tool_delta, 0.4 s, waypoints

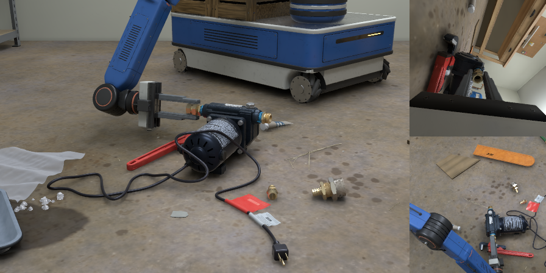R -34 404 1370, 91 0 -41, 7 -99 16, 33. Camera 511, 0 33 94, 100 1 0

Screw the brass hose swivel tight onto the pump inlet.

R500500500500500501523
